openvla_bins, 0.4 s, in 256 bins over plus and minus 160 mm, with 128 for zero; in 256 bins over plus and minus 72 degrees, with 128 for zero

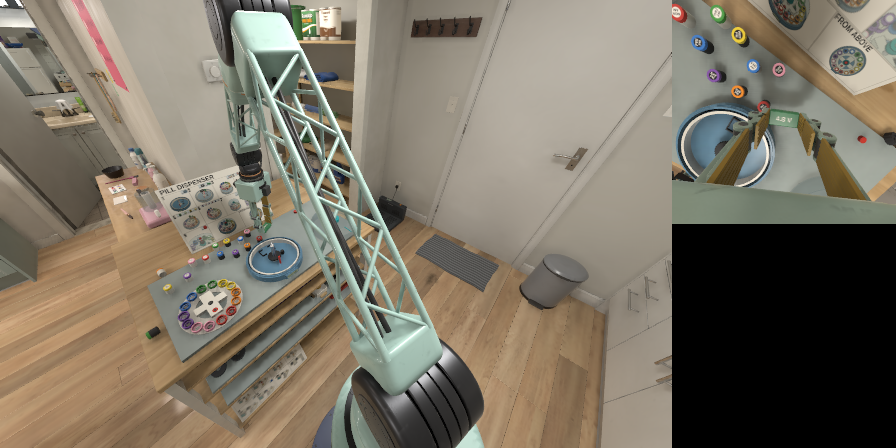R -329 -2 1027, -1 76 65, 29 -62 73, 57. Base. Camera 746, 0 -77 -64

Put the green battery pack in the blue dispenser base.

142 169 79 128 158 153 76 128 128 128
